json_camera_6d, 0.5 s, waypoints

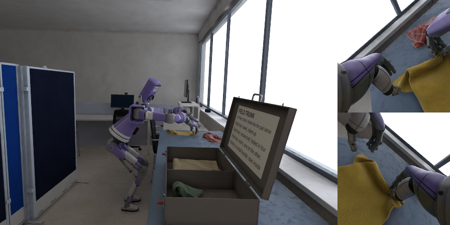R 274 227 2387, 8 99 14, 98 -11 19, 0, tips 17 45 122, 20 60 126, 3 56 124, -13 52 122. L 304 179 2546, 2 99 11, -97 0 23, 43, tips 15 -18 125, 21 -76 126, 4 -76 125, -12 -76 122. Base. Camera 543, 3 -99 -12
{"right": {"position": [0.274, 0.227, 2.387], "rotation": [-0.204, -0.126, 0.971, 0.976, -0.106, 0.192], "gripper": 0.000, "thumb": [0.017, 0.045, 0.122], "index": [0.020, 0.060, 0.126], "middle": [0.003, 0.056, 0.124], "ring": [-0.013, 0.052, 0.122]}, "left": {"position": [0.304, 0.179, 2.546], "rotation": [-0.233, 0.110, -0.966, -0.972, -0.005, 0.234], "gripper": 0.043, "thumb": [0.015, -0.018, 0.125], "index": [0.021, -0.076, 0.126], "middle": [0.004, -0.076, 0.125], "ring": [-0.012, -0.076, 0.122]}, "base": [0.000, 0.000, 0.000]}

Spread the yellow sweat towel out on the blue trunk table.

{"right": {"position": [0.274, 0.227, 2.387], "rotation": [-0.205, -0.126, 0.971, 0.976, -0.105, 0.193], "gripper": 0.000, "thumb": [0.020, 0.074, 0.105], "index": [0.020, 0.036, 0.115], "middle": [0.005, 0.047, 0.120], "ring": [-0.013, 0.052, 0.122]}, "left": {"position": [0.306, 0.206, 2.546], "rotation": [-0.162, 0.118, -0.980, -0.987, -0.044, 0.157], "gripper": 0.025, "thumb": [0.015, -0.027, 0.123], "index": [0.021, -0.069, 0.125], "middle": [0.004, -0.072, 0.125], "ring": [-0.012, -0.074, 0.122]}, "base": [0.000, 0.000, 0.000]}
